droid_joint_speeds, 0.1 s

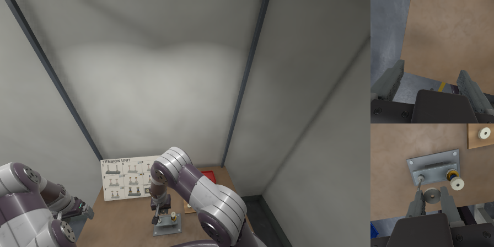R joints -38 35 28 100 0 17 46, 342 32 185, -1 -1 -100, -13 -99 1, 29. L joints 37 45 -2 110 0 26 -37, 380 429 237, 0 0 -100, 0 -100 0, 94. Torso joints 884. Base. Camera 29 -17 959, 81 -19 -56, -23 -97 0

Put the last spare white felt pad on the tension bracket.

[-0.20, 0.08, -0.08, -0.15, -0.12, 0.14, 0.33, 0.76, -0.01, -0.01, 0.00, 0.01, 0.00, 0.00, 0.01, 0.00, 0.000, 0.000, 0.000, 0.00]
